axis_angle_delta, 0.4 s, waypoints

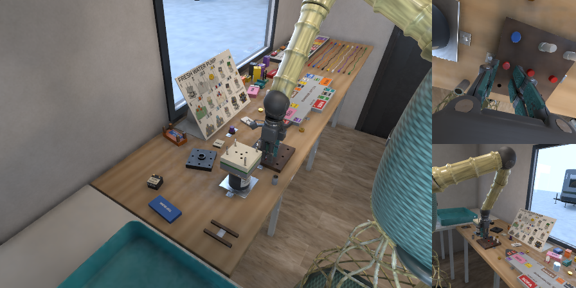R 546 -72 51, -1 0 -100, 10 -100 0, 32. Base. Camera 193 676 744, 50 -60 -63, -77 -64 0

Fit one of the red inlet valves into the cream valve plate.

position: 0.0 0.0 -1.2; rotation: 0.28 -0.37 -0.89 0.7; gripper: 2.9
base: 0.0 0.0 0.0
